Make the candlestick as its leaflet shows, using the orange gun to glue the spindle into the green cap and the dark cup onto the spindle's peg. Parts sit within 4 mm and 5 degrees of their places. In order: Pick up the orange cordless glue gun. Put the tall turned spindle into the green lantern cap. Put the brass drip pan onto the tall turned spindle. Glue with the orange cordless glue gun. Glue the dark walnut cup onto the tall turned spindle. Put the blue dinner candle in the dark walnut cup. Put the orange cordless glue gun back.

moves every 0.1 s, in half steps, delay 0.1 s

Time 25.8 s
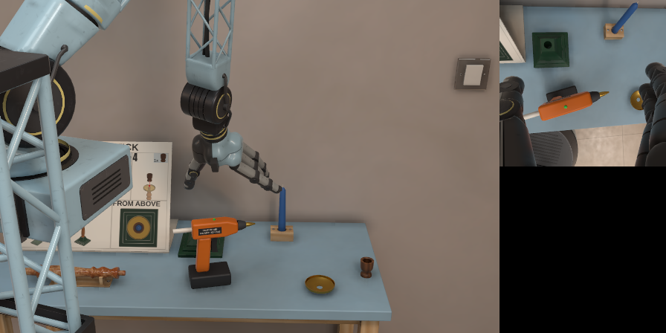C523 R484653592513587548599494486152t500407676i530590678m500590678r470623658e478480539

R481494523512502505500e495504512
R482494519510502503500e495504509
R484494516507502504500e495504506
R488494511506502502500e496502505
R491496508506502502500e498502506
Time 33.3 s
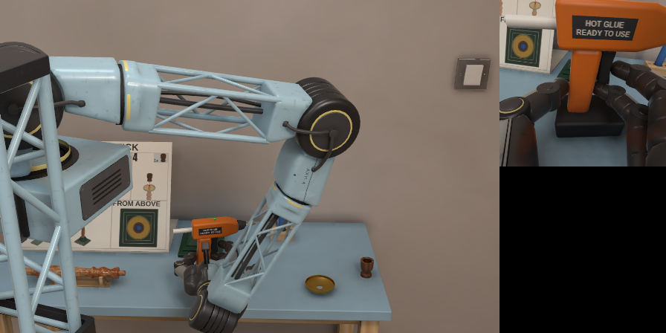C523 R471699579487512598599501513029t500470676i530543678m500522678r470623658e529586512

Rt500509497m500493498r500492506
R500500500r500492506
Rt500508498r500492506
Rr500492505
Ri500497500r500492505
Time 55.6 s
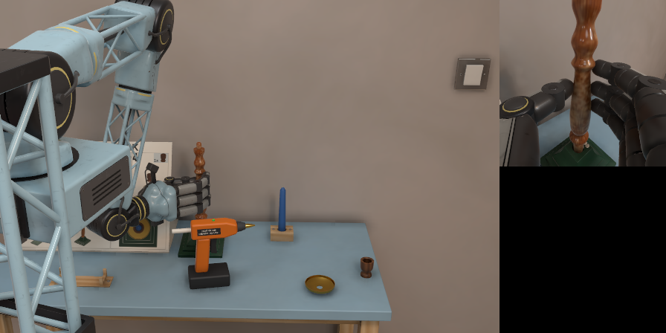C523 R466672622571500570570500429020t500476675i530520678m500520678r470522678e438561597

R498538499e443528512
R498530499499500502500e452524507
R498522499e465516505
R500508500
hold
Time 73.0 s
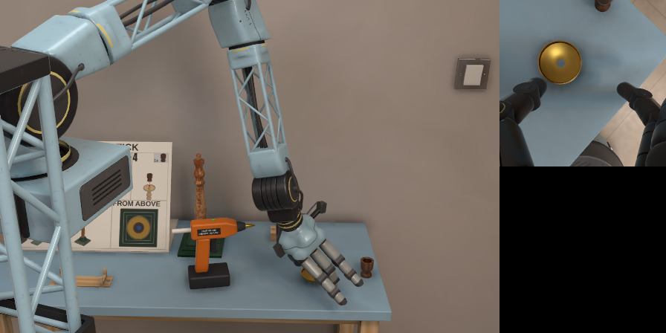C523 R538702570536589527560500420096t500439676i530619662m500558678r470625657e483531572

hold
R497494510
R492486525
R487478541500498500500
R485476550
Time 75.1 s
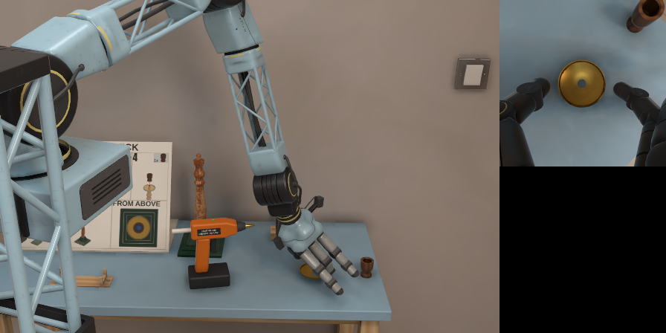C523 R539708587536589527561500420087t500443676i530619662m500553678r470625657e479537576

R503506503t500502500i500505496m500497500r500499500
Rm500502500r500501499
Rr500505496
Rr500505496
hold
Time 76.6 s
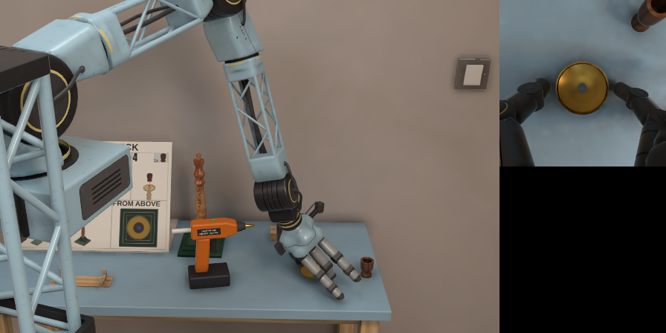C523 R540712587537589527560499420085t500444676i530625657m500553678r470623658e479540577

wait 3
Rt500504500m500496500
Rt500505500m500495500
hold
Rt500505500m500495500
Rt500505500m500495500
Rt500505500m500495500
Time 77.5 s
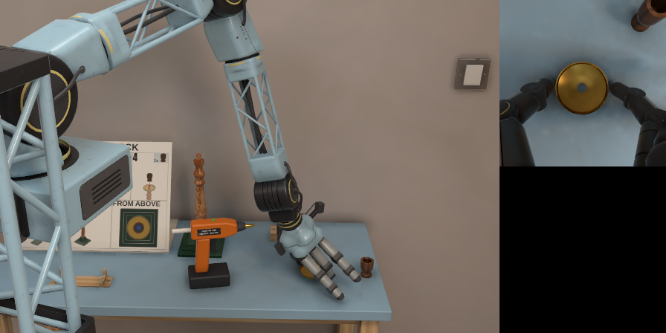C523 R540712587537589527560499420072t500451676i530625657m500547678r470623658e479540577

Rt500505500m500495500
Rt500500499m500495500
Rt500503499i500499501m500495499r500501499
Rt500506499i500496504m500490498r500498502
Rt500511499i500493506m500485497r500493506
Ri500491507r500490508
Rt500512499i500490508m500485498r500490508
Ri500493505r500492506
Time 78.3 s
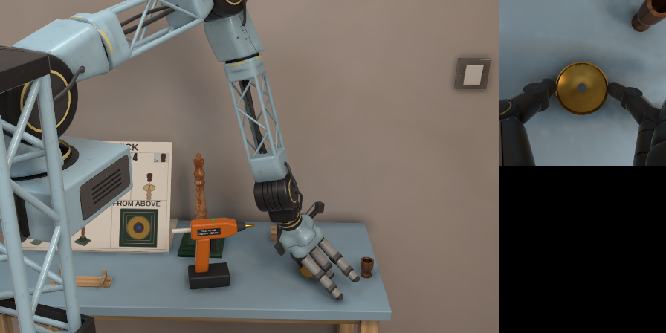C523 R540712587537589527560500420068t500453676i530614666m500544678r470616665e479540577

Ri500497502r500494504
Ri500498501m500484498
Ri500497502
R500492500i500496503r500495503
R500480500t500510499i500495503r500494504
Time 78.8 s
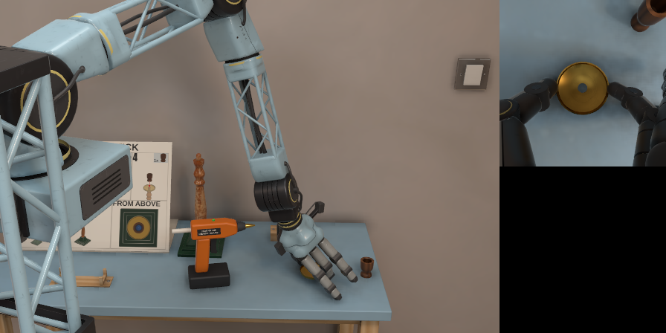C523 R540711587537589527560499420067t500454676i530608670m500544678r470610668e479540577

R497456500502498501500i500498501r500494504
R492432504499494502500i500501499r500495503
R478416510497492500500i500499500r500498501e477416486
R456410521497488500500e453412497
R437412525496488499500i500496502r500499500e438414503
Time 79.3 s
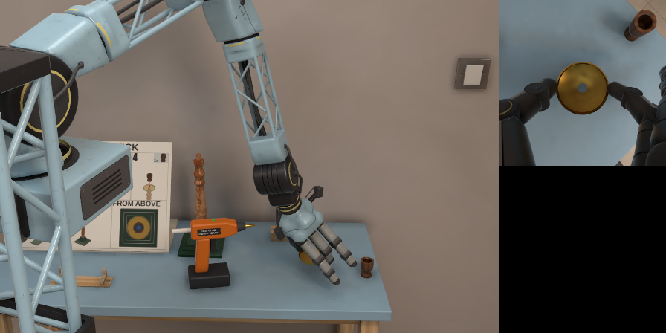C523 R537697589535589528564499423067t500453676i530604672m500544678r470603673e475523574

R428418526496488499500i500495502r500498501e426416504
R424422522496490499500e423420501
R422420518496490499500i500495502r500497501e424420494
R422416513496490499500i500495502e430418483
R424418507497490500500e432416475
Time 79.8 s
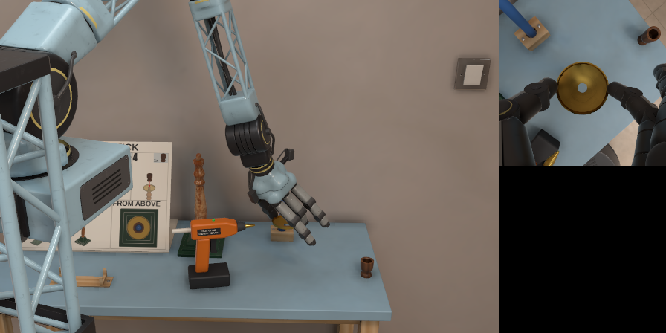C523 R518675594534590529571496430067t500453676i530598675m500544678r470600674e456501573

R424418507499490502500r500496501e437416466
R424416507500488503500e442416460
R421418510502488501500e444420455
R420424514503486503500e447424451
R417432524503484503500
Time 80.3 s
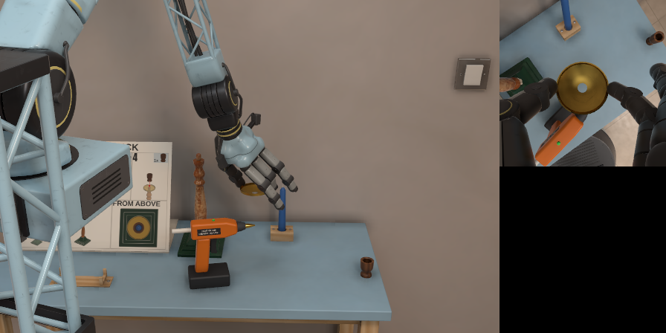C523 R498654596530590532578496437067t500453676i530595676m500544678r470595676e439481563

R414440535505484504500
R417452540505486504500
R426464542503486503500
R445476535502490501500
R463486526502494501500
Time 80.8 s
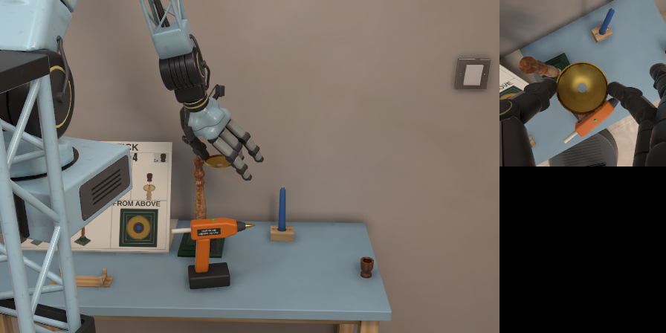C523 R477641606524589538585499448067t500453676i530595676m500544678r470595676e428470556

R480494512
R493498505500498503500
hold
hold
hold
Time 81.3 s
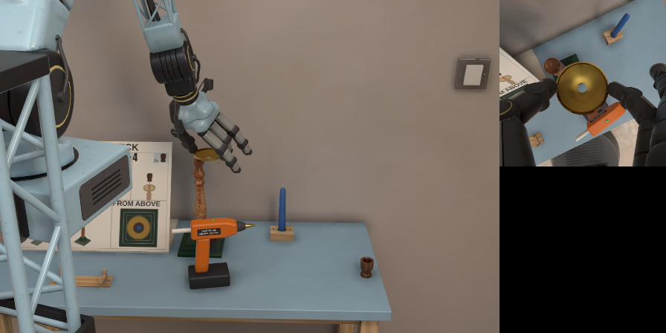C523 R474640608522589539586501449067t500453676i530595676m500544678r470595676e428470555

R495500509
R489500519
R480502536502500501500
R475504549
R475506552
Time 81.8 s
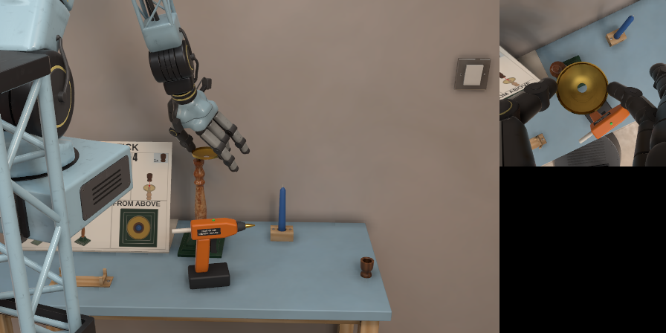C523 R471640613522589540586501450067t500453676i530595676m500544678r470595676e426471557

R476506545503500500500e471516522
R481506531e477512518
R490504518e487510513
Re495506506
hold
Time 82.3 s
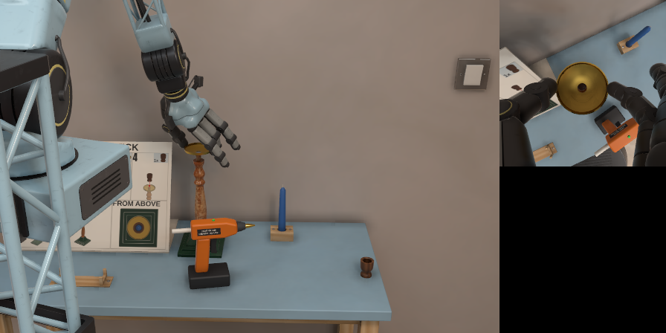C523 R467642622522589541586502449067t500453676i530595676m500544678r470595676e422474561

R501500498
hold
R500502500
R500504500
R500508500
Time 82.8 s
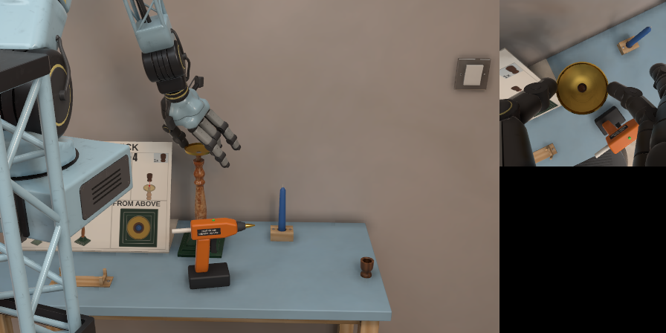C523 R467642622522589541586502450067t500453676i530595676m500544678r470595676e422474561

R500510500
R500510500
R498510499
R500512497
R501512498
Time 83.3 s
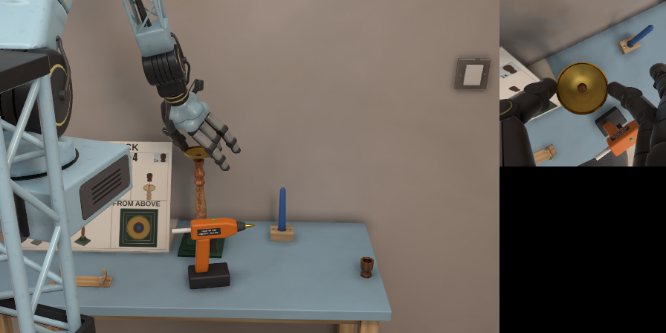C523 R467645622522589541586502450067t500453676i530595676m500544678r470595676e422476563

R500510500
R500510500
R500510500
R500512500
R500500500
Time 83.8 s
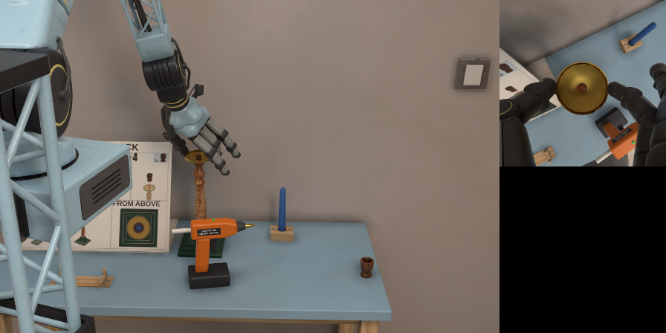C523 R467647622522589541586502449067t500453676i530595676m500544678r470595676e422478565

R500498500
hold
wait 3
Rm500486498
Rt500502502m500495501r500505498
Rt500483505i500498501m500515504r500516492
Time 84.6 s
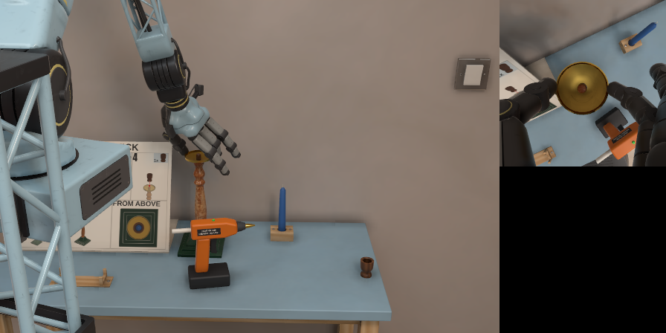C523 R467647622522589541586502450068t500453676i530595676m500544678r470596675e422478565

Rt500463503i500497502m500536503r500518490
Rt500460500i500496502m500542499r500521487
Rt500470496m500531496r500516489
Rt500483495m500516496r500512491
Rt500493497m500507498
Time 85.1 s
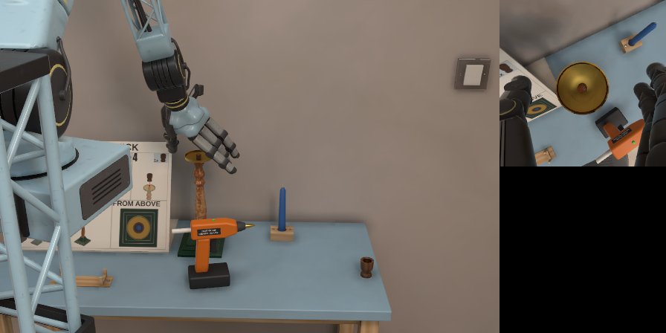C523 R467647622522589541586502450151t500413678i530591678m500587679r470622660e422478565

Rt500495498
R501498498t500499499i500498500m500498500
R504496493503498500500t500503499i500494500m500494500
R507494482507494501500t500508500i500491500m500491500
R514490468513490503500t500510500i500490500m500490500
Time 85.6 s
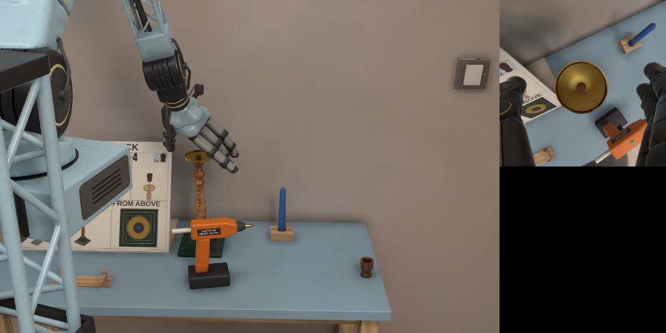C523 R467647621521588543587503451148t500413676i530585678m500584679r470623658e424477564

R520486454519486505500t500510500i500490500m500490500e565486476
R526486444524480509500t500509500i500490500m500489500e575492476
R523490438525478513500t500507499i500489499m500490499e578504482
R522494433526476516500t500506499i500489499m500490499e591514485
R523500426527476515500t500506500i500489500m500490500e607526488
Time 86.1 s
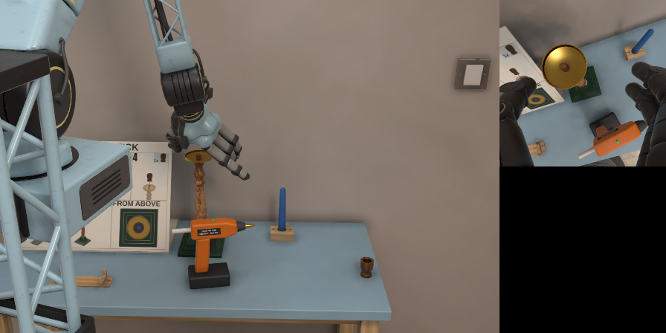C523 R472643607506579561593518468119t500425676i530568678m500568678r470623658e441477559

R524508418528478510500t500507500i500490500m500489500
R522518414530480507500t500508500i500489500m500489500
R518526413531480503500t500509500i500488500m500488500
R515536413531484500500t500509500i500490500m500495500
R510544422528488498500t500510500i500495500m500495500
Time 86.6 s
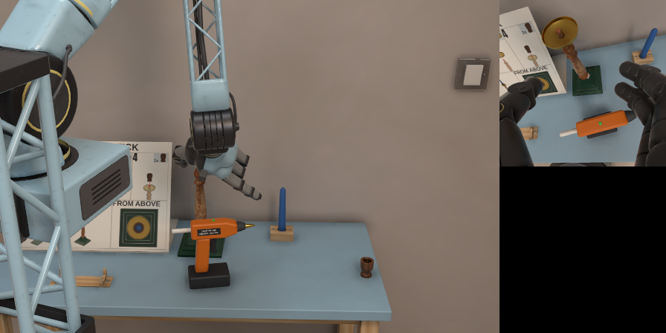C523 R476647587491561579596527490094t500435676i530552678m500552678r470623658e471493559

R505550431527490496500t500510500i500496500m500496500
R503554440524492494500t500510500i500498500e598632504
R501562446522494492500t500499500m500499500e588638504
R499566452521496491500t500501500i500496500m500496500r500499500e579642499
R496570458521498491500t500501500i500499500m500499500r500501498e583642478
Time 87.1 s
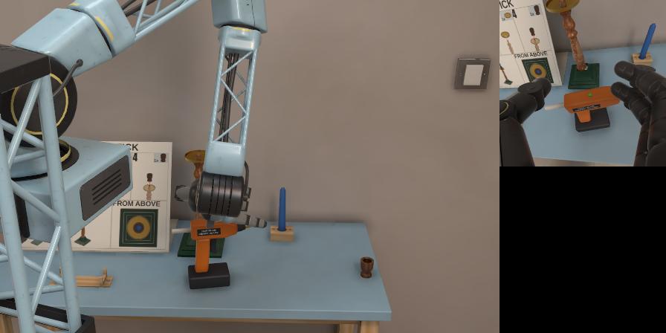C523 R477661572489545589598521501083t500443676i530548678m500549678r470623659e495525560

R494574461519500490500t500504499e595632446
R493578465519500490500t500504500i500501500e603624417
R490580468519500490500t500505500i500501500e602622397
R489582473517500489500t500503500i500498500m500498500r500505496e590626383
R488584477517500489500i500501500m500501500r500508493
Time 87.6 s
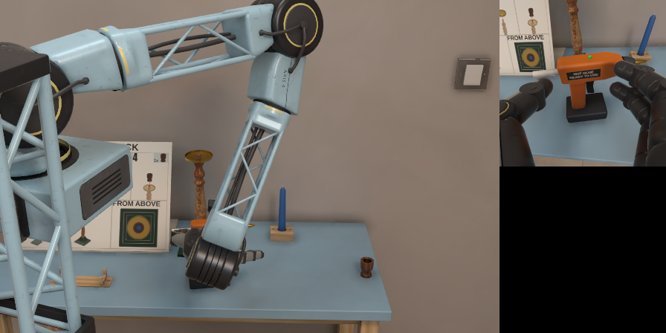C523 R474680564493530595599511504076t500448676i530548678m500548678r470619662e519558539

R487586484520498488500r500505496e559634377
R487582494523496488500t500501500m500501500r500503497e548628374
R494560500522496490500e528602404
R495536506516494493500
R495514522
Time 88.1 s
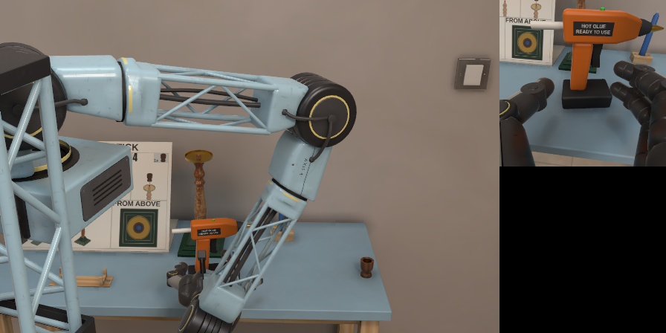C523 R472696563492513599600501508076t500449676i530548678m500548678r470624657e527586517

R496508520
R501500511
R499500504
R499500502500500500500
R500500500
